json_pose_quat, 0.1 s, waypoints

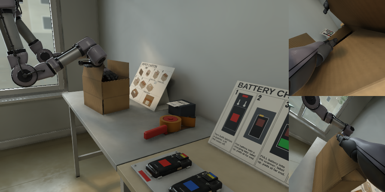R 424 -105 229, 10 40 -91, 21 89 42, 30, tips 55 104 74, 30 143 97, 5 154 102, -20 148 93, -44 122 85. L 544 45 142, 6 -29 -96, -19 94 -30, 29, tips 55 -104 74, 30 -143 97, 5 -153 103, -20 -144 97, -44 -122 85. Base. Camera 82 -1255 434, 49 83 -26, 86 -51 1
{"right": {"position": [0.424, -0.105, 0.229], "rotation": [0.026, 0.111, 0.971, 0.211], "gripper": 0.030, "thumb": [0.055, 0.104, 0.074], "index": [0.030, 0.143, 0.097], "middle": [0.005, 0.154, 0.102], "ring": [-0.020, 0.148, 0.093], "little": [-0.044, 0.122, 0.085]}, "left": {"position": [0.544, 0.045, 0.142], "rotation": [0.015, -0.099, 0.984, -0.149], "gripper": 0.029, "thumb": [0.055, -0.104, 0.074], "index": [0.030, -0.143, 0.097], "middle": [0.005, -0.153, 0.103], "ring": [-0.020, -0.144, 0.097], "little": [-0.044, -0.122, 0.085]}, "base": [0.000, 0.000, 0.000]}

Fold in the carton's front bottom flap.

{"right": {"position": [0.453, -0.101, 0.210], "rotation": [0.052, 0.109, 0.970, 0.213], "gripper": 0.029, "middle": [0.005, 0.153, 0.102], "ring": [-0.019, 0.143, 0.099], "little": [-0.045, 0.122, 0.086]}, "left": {"position": [0.543, 0.047, 0.140], "rotation": [0.014, -0.099, 0.984, -0.145], "gripper": 0.027, "index": [0.030, -0.144, 0.096], "middle": [0.005, -0.150, 0.106], "little": [-0.045, -0.122, 0.085]}, "base": [-0.001, 0.001, 0.000]}
